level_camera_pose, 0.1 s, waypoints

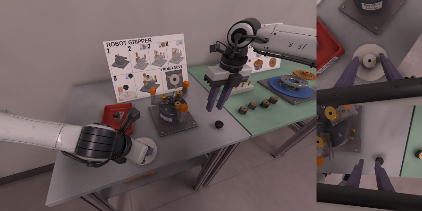R 217 355 373, 0 100 0, 97 0 23, 33. L -60 451 257, 22 86 45, 90 0 -44, 60. Head -1 43. Camera 475, 0 68 73, 100 0 0
R554589343500600500597500523033 L485613314522586545590500456060 E500500

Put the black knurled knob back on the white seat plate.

R559593343500600500590500544033 L485613314522587545590500456060 E499500
